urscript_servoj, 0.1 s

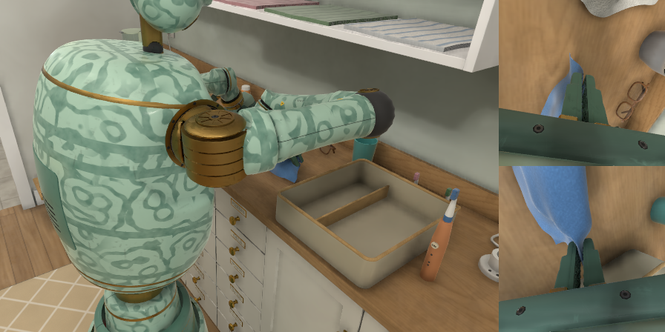R joints 103 13 -106 111 -152 97 -14, 490 -9 75, 50 -1 -87, 87 -2 50, 6. L joints 54 51 -51 128 79 -112 5, 493 229 75, 49 -2 -87, 87 -2 49, 3. Torso joints 279. Base. Camera -200 -707 600, 52 70 -49, 81 -58 3
servoj([1.7999, 0.2344, -1.8493, 1.9306, -2.6456, 1.6861, -0.2522]) # right
rq_move(241) # right
servoj([0.9507, 0.8954, -0.8891, 2.2343, 1.3853, -1.9484, 0.0855]) # left
rq_move(247) # left
set_torso([0.279])
set_base([0.000, 0.000, 0.0000])

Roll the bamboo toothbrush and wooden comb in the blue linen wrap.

servoj([1.8288, 0.2171, -1.8996, 1.9656, -2.6634, 1.6686, -0.1739]) # right
servoj([0.9164, 0.9107, -0.8933, 2.2740, 1.3249, -1.9311, 0.1074]) # left
rq_move(243) # left
set_torso([0.278])
set_base([0.000, 0.000, -0.0001])
